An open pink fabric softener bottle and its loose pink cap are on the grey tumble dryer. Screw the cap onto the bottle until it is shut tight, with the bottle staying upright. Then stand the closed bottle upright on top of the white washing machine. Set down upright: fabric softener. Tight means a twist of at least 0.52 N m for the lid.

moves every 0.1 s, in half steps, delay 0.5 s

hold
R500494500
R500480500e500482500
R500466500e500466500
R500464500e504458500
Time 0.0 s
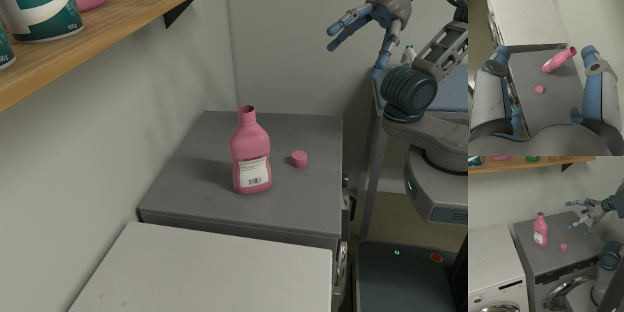C536 R565575448435570470464506593160t500407658i593500658m500593658r407500658e661571490

R500472500e500470500
R500484500e500484500
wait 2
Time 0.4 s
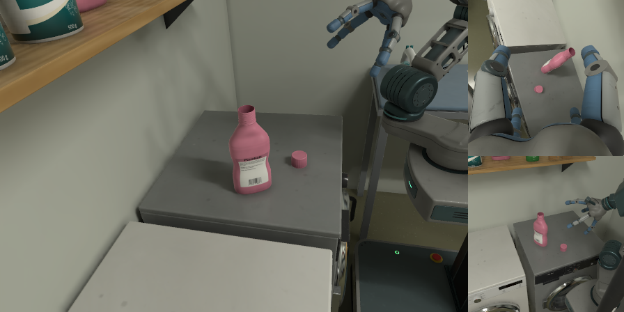C536 R565571448434569470464506593160t500407658i593500658m500593658r407500658e661570490

hold
R496508500510492501500t500510500i490500500m500490500r510500500
R492516502520484502500t500512500i488500500m500488500r512500500
R487526505530476504500t500511500i489500500m500489500r511500500
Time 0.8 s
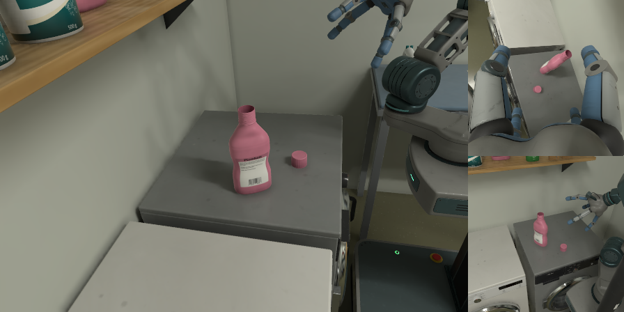C536 R565567448435570470464506593160t500407658i593500658m500593658r407500658e661563490

R485532506538470506500t500511499i490500499m500490499r510500499
R482538508544462505500t500511500i490500500m500490500r510500500
R479540507548458503500t500511500i489500500m500489500r511500500
R478542510547456501500t500512500i489500500m500489500r511500500
R479544507547454501500t500511500i489500500m500489500r511500500
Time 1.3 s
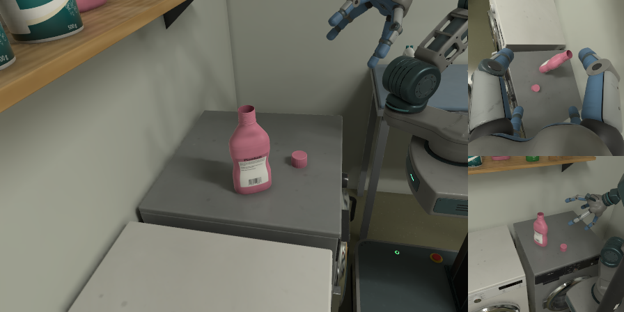C536 R564568448435571472459499591151t500415658i585500658m500585658r415500658e661562489

R480544509546452499500t500511500i489500500m500489500r511500500
R480544509545450497500t500512500i489500500m500489500r511500500
R478544510542450497500t500511500i489500500m500489500r511500500
R479542507542450497500t500505500i489500500m500489500r511500500
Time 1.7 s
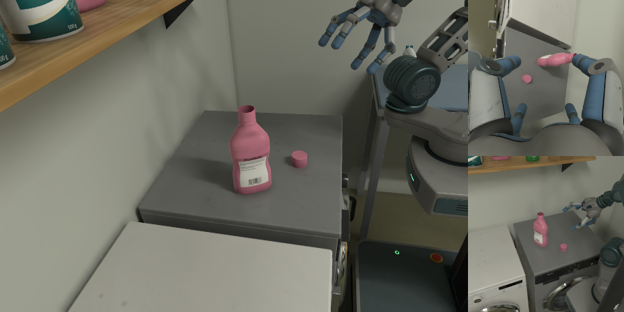C536 R560576450440577478437471572125t500429658i573500658m500573658r427500658e660560480

R479544507541448495500t500503500i495500500m500495500r505500500
R479544507538446494500i499500500m500499500r501500500
R478544510537444492500t500506499i494500499m500494499r506500499
R479542512536444491500t500501500i498500500m500498500r502500500
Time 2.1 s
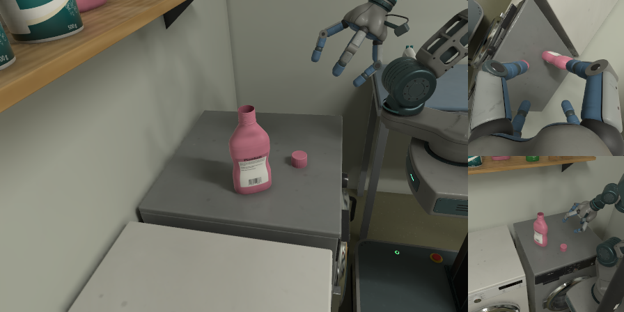C536 R556586452446583485418453532097t500444658i560500658m500560658r440500658e656558469

R477544508533444490500t500499500
R478544510532444491500
R480544509529442490500e464480481
R480544509528440489500
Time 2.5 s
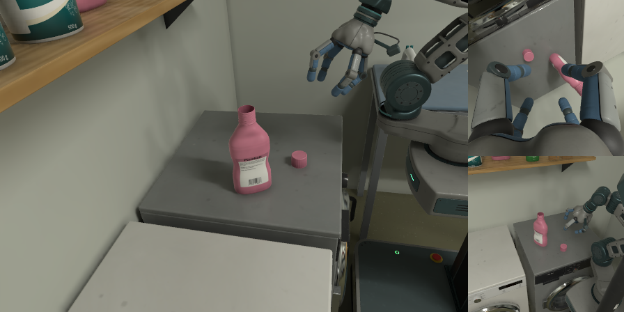C536 R551596454454588491413453484083t500450658i552500658m500552658r448500658e649557457

R478544510525440488500
R478544510525440488500
R476544511524438489500
R478544510521438488500
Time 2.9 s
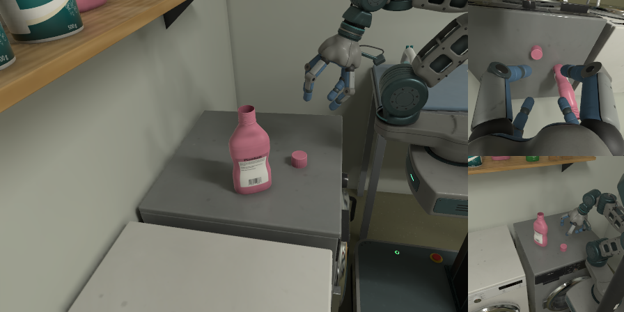C536 R547605456463593495427468440079t500451658i549500658m500549658r451500658e641554447

R478544510517438486500
R477544508515436487500
R477546508513436486500
R482548508510436485500
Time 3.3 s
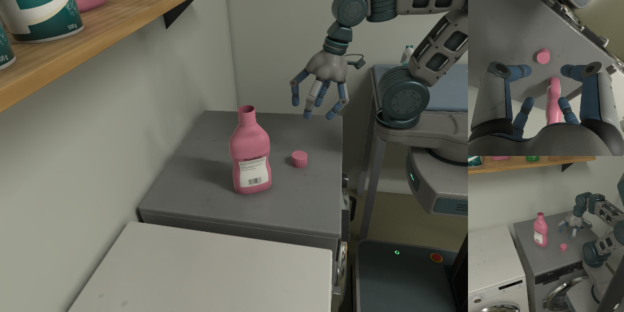C536 R542615458473596498460487409080t500451657i550500658m500550658r450500658e631548447

R483550507506436487500
R486550508505438488500
R490546506503442489500
R494542501501450490500
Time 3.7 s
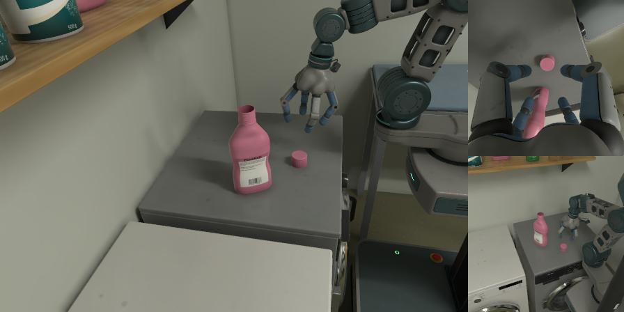C536 R538625460483599501505501400080t500451657i550500658m500550658r450500658e618543452

R497534499500462493500
R498524501500474496500
R500512500
R500502500500496500500
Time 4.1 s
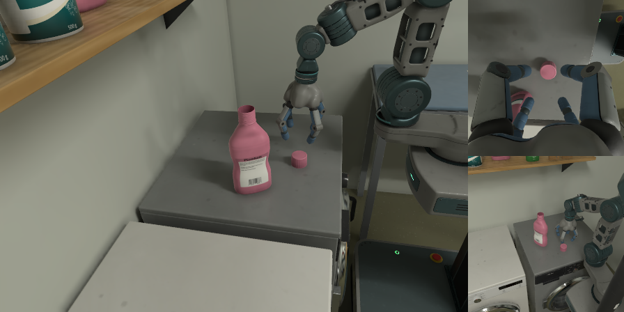C536 R535636462494600500551504414080t500451657i550500658m500550658r450500658e604541456

hold
hold
R502516496500502500500t500505500i494500500m500494500r506500500
R505532493
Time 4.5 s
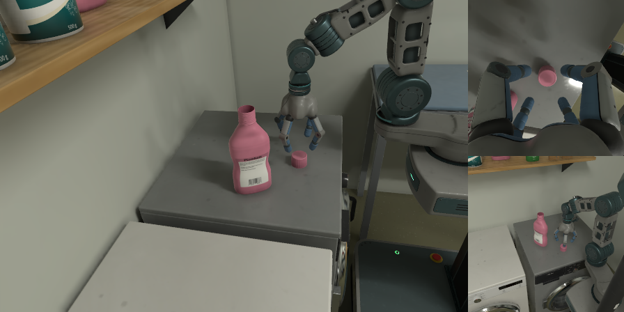C536 R534644462500600500574500433080t500451657i550500658m500550658r450500658e595541459

R504542491t500505500i494500500m500494500r506500500
R502546492t500505500i494500500m500494500r506500500
R501542495t500505500i494500500m500494500r506500500
R502532499t500505500i494500500m500494500r506500500
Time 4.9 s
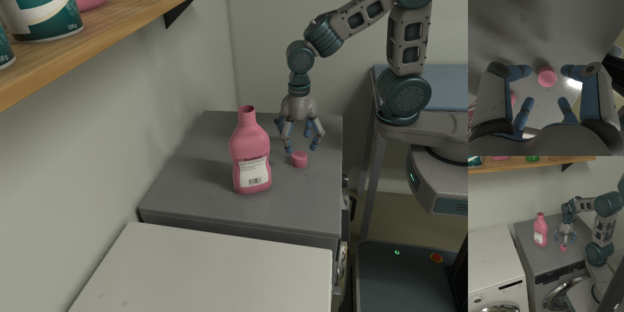C536 R534644462500600500575500434080t500451657i550500658m500550658r450500658e595541459

R500524500t500505500i494500500m500494500r506500500
R500518500t500505500i494500500m500494500r506500500
R500510500t500505500i494500500m500494500r506500500
Rt500505500i494500500m500494500r506500500
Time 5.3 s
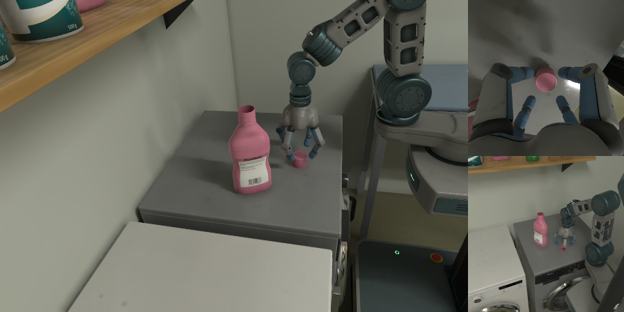C536 R534652461500600500575500434067t500457658i543500658m500543658r457500658e590542458

R500500500t500505500i494500500m500494500r506500500
Rt500502499i496500498m500496498r504500498
Rt500506497i489500495m500489495r511500495
Rt500511495i482500492m500482492r517500492
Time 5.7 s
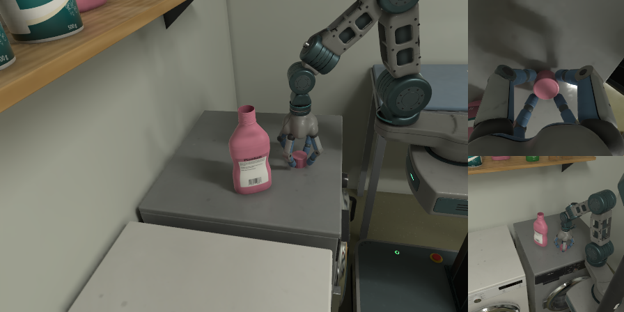C536 R534658460500600500575500434053t500463658i536500658m500536658r464500658e586543458

Rt500512495i480500492m500481492r519500492
hold
Rt500511496
hold
R500496500
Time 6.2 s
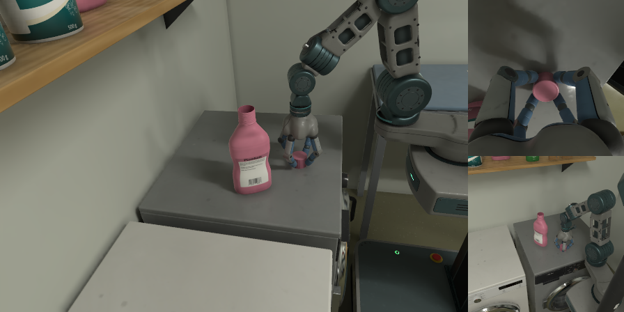C536 R534659460500600500575500434045t500467657i532500657m500531657r469500657e586543459

R499476498500496500500
R496450498500490500500
R494420497500484500500
R491398496500480500500
R490386494500478500500
R490382494499476498500
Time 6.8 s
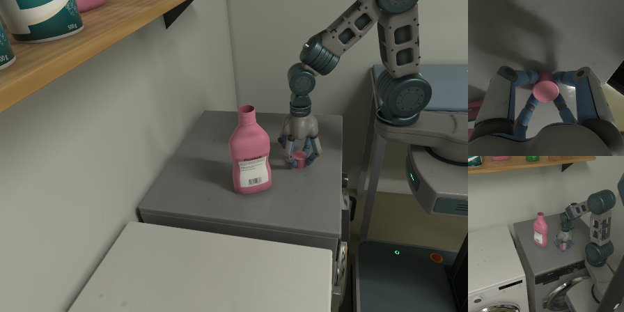C536 R534658460500600500575500434044t500468657i531500657m500531657r469500657e586543458

R490380494501476497500
R488380495501476497500
R482384489499476498500
R474388483499474498500
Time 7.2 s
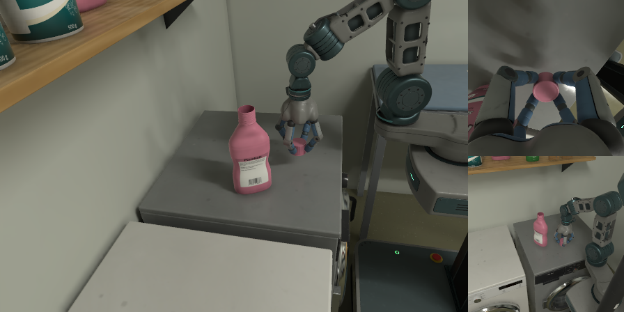C536 R533642460499600500581501442044t500468656i531500657m500531657r469500657e596541458

R457396474500474500500
R439410461500474500500
R421434451501474497500
R409456442501476497500
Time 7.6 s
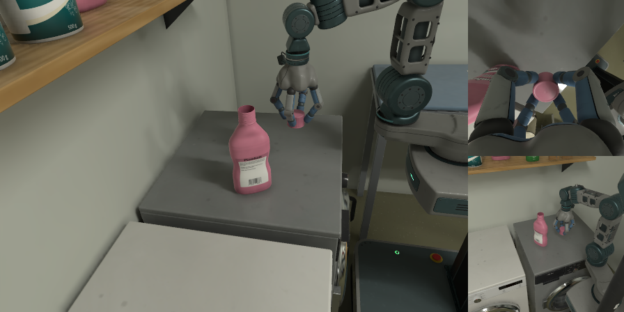C536 R531617458500600500590500457044t500468656i531500657m500531657r469500657e603541459

R403476440500478500500
R407488443500482500500
R426496455500488500500
R447500468500492500500
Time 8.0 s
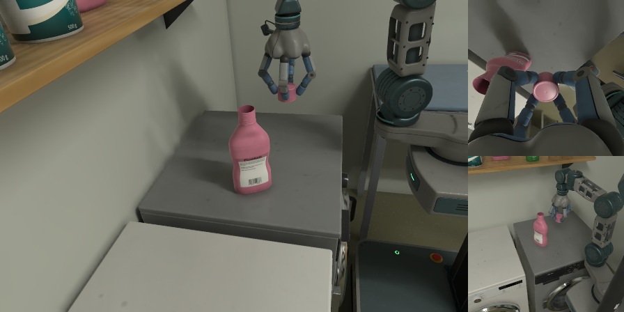C536 R523594453499600500597501475044t500468656i531500657m500531657r469500657e594541456

R474500483
R490502494499498503500
hold
hold
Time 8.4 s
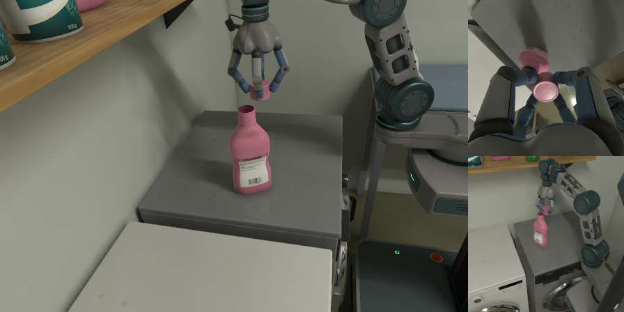C536 R504587441501600500600499491044t500468656i531500657m500531657r469500657e570548448

R499510505500506500500
R499518510500510500500
R501520509500508500500
R502518503
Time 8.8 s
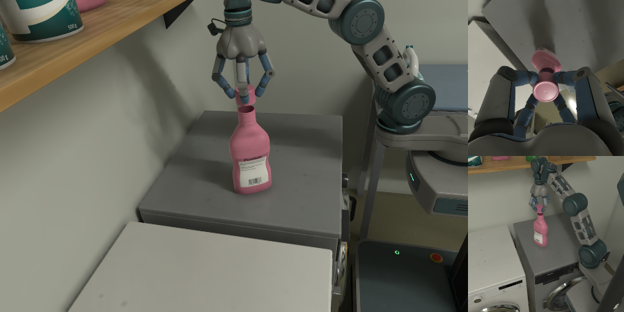C536 R497587436500600500600500495044t500468656i531500657m500531657r469500657e561553444

R500516500
R500514500
R500512500
R500512500
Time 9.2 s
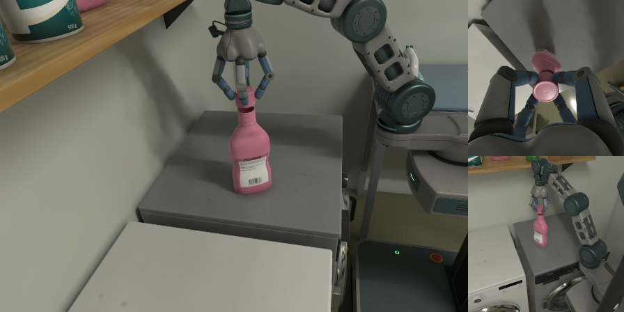C536 R496589437500600500600500491044t500468656i531500657m500531657r469500657e562552445

R500508500
hold
hold
R500510500t500513496i478500490m500478490r522500491
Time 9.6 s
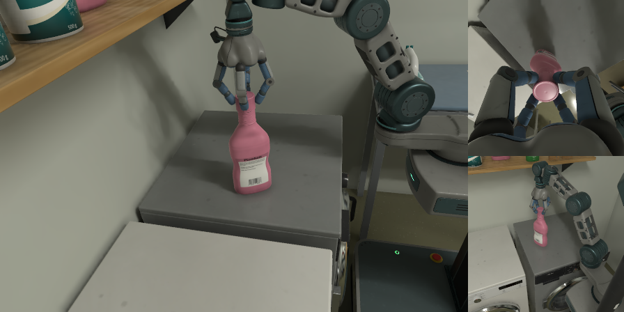C536 R496593438500600500599500490044t500468656i531500657m500531657r469500657e564551446

R500522500t500516494i473500487m500473487r526500488
R500528500i472500487r527500488
R498530501500504500500m500473487r527500487
R498528501500518500500
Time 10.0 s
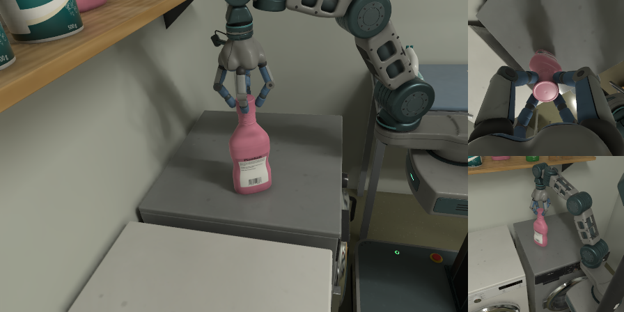C536 R496595438500600500599500490044t500468656i531500657m500531657r469500657e565551446

R498524501500536500500
R498528501500562500500
R497532502499586498500t500517493i473500487
R494534501501604497500
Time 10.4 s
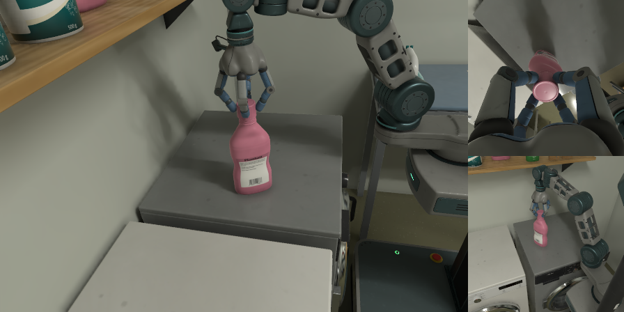C536 R497598437500600500599500490044t500468657i531500657m500531657r469500657e566550447

R492534502501616497500
R490532503501620497500
R490532503502620496500
R490532503501622495500
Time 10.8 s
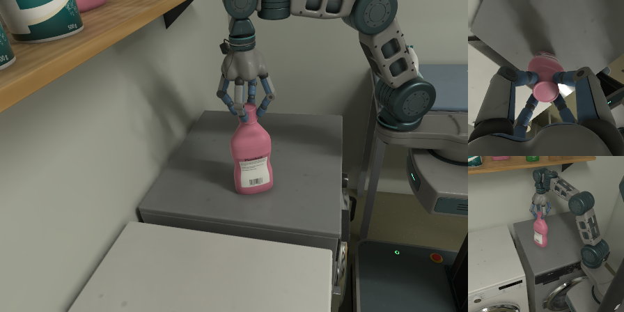C536 R497601437499600500593501464043t500468656i531500657m500530657r470500657e567549446

R490532503501622495500
R489530504501622495500
R489530504501622495500
R489530504501620495500
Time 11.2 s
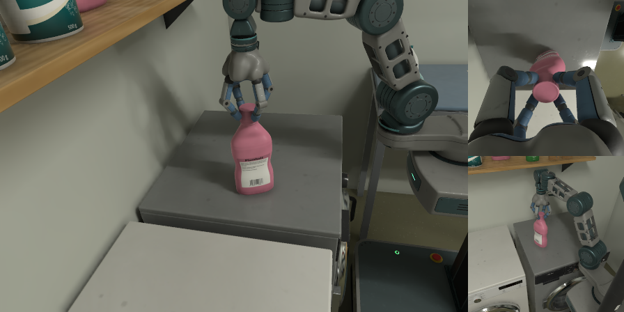C536 R498601437498600499539500408043t500468656i531500656m500531656r470500657e568549442

R489530504500620493500
R487530505499622494500
R488530507500622493500e487508494
R489530504500622493500e488506495
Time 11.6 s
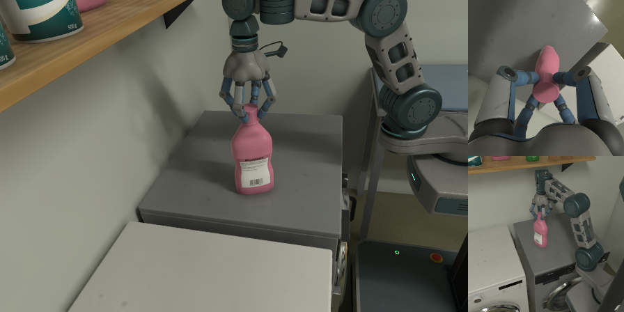C536 R498601437498600499453498412043t500469656i530500656m500531656r470500656e568548437

R487530505500622496500e483510494
R487534505500622496500e478514485
R489538504500620496500
R486542504499620494500
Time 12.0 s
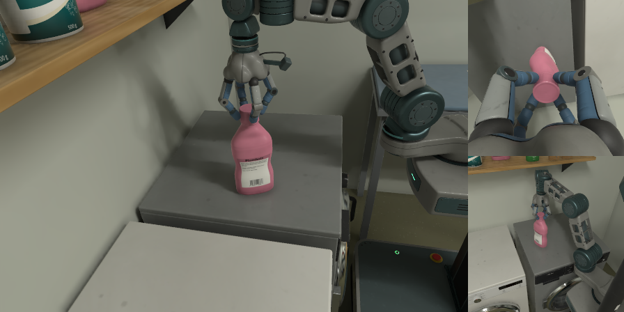C536 R498602437497600499402497480043t500469655i531500656m500531656r470500656e568548435

R492504502502476499500
hold
hold
hold
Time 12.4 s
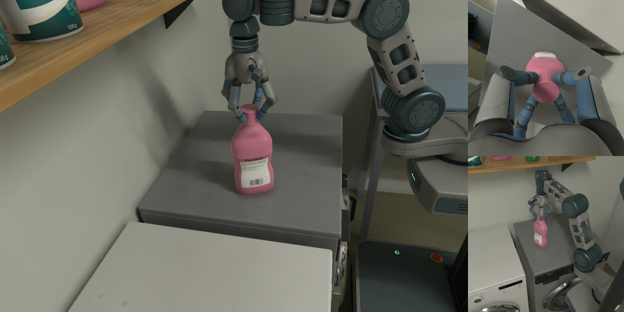C536 R498602437497600499423498564043t500469655i531500656m500531656r471500656e568548434

hold
R492506502
R494504501
R494502501
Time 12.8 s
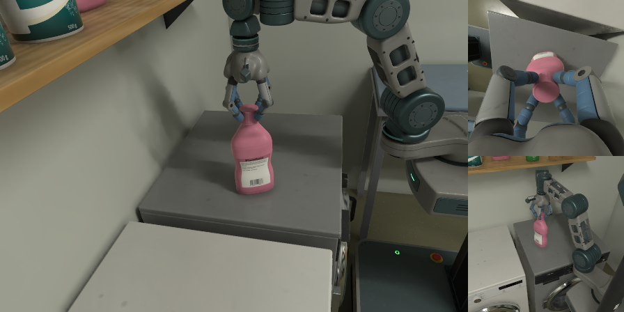C536 R498602437497600499431498572043t500468655i531500656m500531656r470500656e569548434

R494500501
R496498500
R497498499500500500500
R496502500499500498500
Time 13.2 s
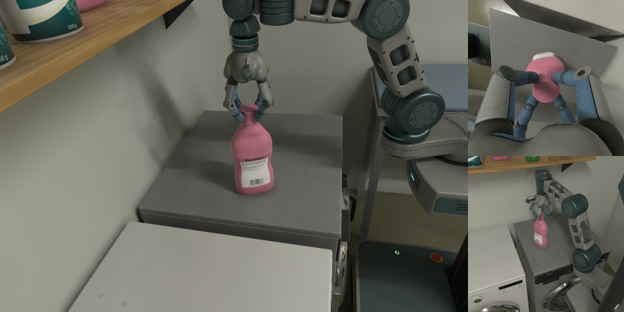C536 R498602437497600499430499572043t500468656i531500656m500531656r470500656e569548434

R494512501501500497500e494502513
R494520501502506496500e494502510
R492528502501516497500e489508476
R493532500500544496500e482516453
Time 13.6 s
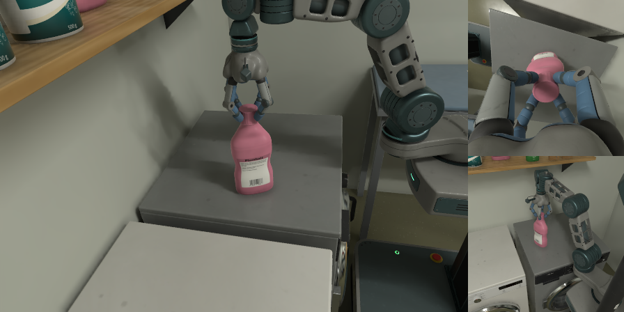C536 R498601437498600499430499572043t500468656i531500657m500531656r470500656e569548435

R495534499500584496500e485514465
R494534501500608496500e484508484
R494534501501612495500e485510497
R491534501500602493500e484510496
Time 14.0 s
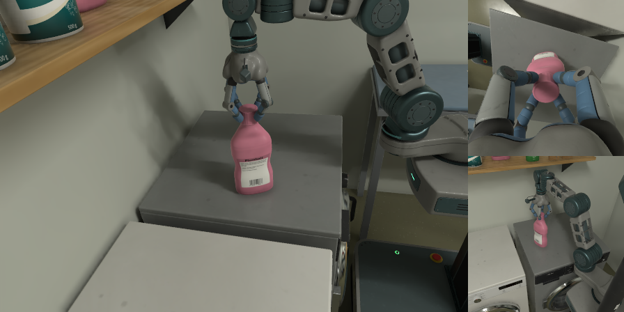C536 R498602437498600500432499573043t500468656i531500657m500531656r470500656e569548437

R494504501500496500500
hold
hold
hold
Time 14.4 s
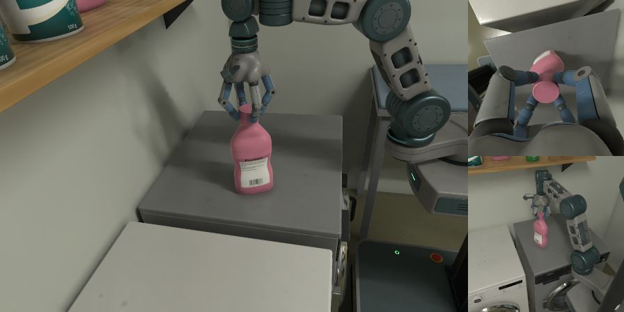C536 R498602437498600499477500597043t500468656i531500657m500530656r471500656e568549431

hold
hold
R495504499
R495502499
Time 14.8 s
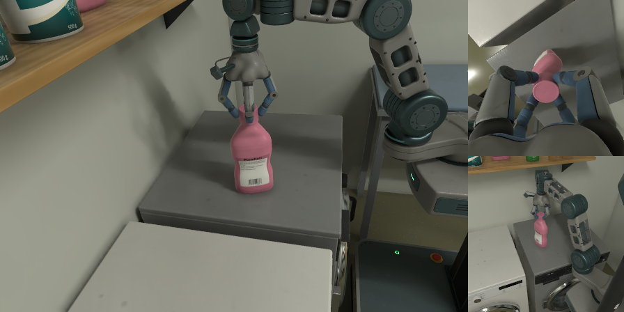C536 R498602437497600500496500600043t500468656i531500657m500531656r470500656e569548432

R496502498e498500508
R496498498e500498512
hold
hold
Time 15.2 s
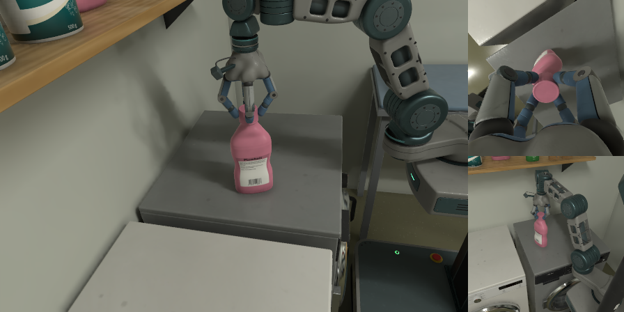C536 R498602437497600500496500600043t500468656i531500657m500531656r470500656e569548432

R495508499500500496500
R495518499500504493500e490504510
R493524500501516495500e490506499
R492528498501530497500e484514468
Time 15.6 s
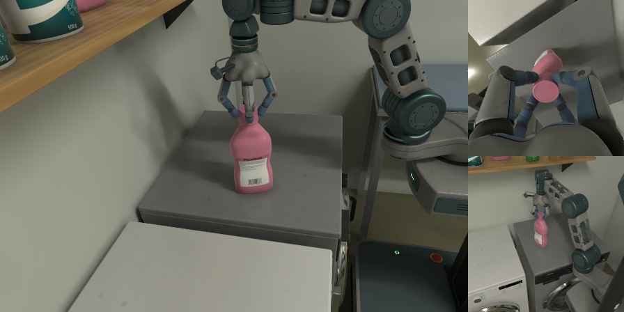C536 R498602437497600500496500600043t500468656i531500657m500531656r470500656e569548434

R492530493501550497500
R491530496500566496500
R489528502500572496500
R489528502501568495500
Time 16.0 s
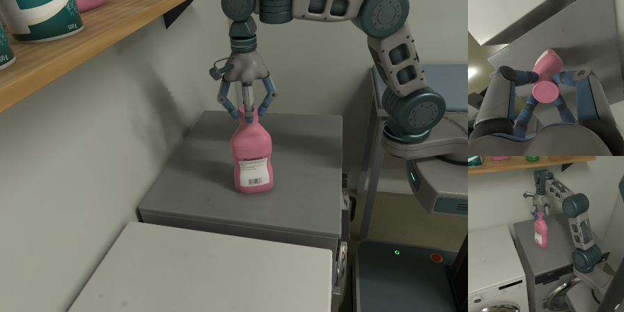C536 R498602437499600500497500600043t500468656i531500656m500531656r470500656e569547436

R491528501500554493500
R491528501500538493500
R490528499500522493500
hold
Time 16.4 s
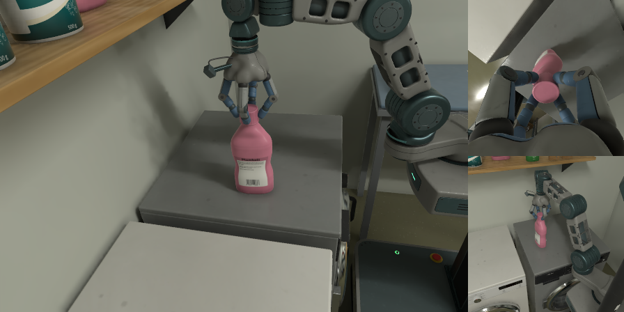C536 R498602437498600499529501596043t500468656i531500656m500530656r470500656e568548432

R488528500
hold
hold
R488530500500512496500
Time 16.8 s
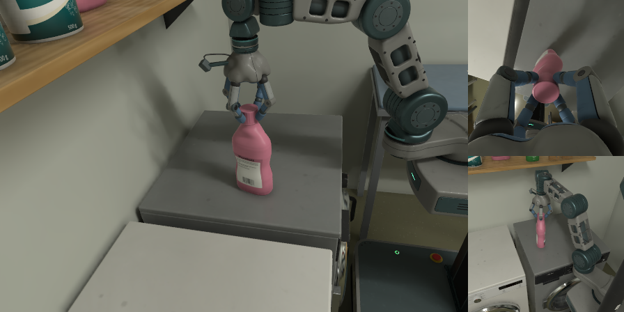C536 R498602437498600500563502578043t500468656i531500656m500530656r470500656e568548433

R488532500500524496500
R488532500500550493500
R488532500500572493500
R488532500499574494500
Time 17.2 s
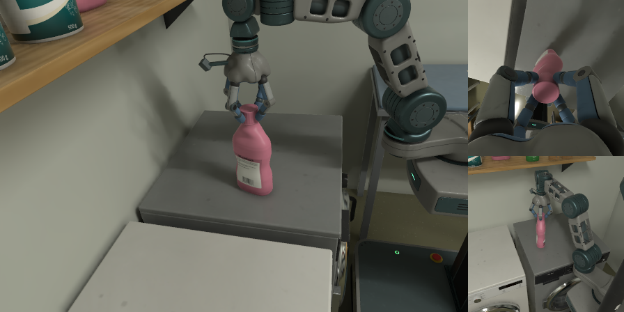C536 R498602437498600500565502576043t500468656i531500656m500530656r470500656e568548434

R486530499499564494500
R483522498500544493500e491504517
R486514499500526493500e500498537
R488508503499516494500e495502528
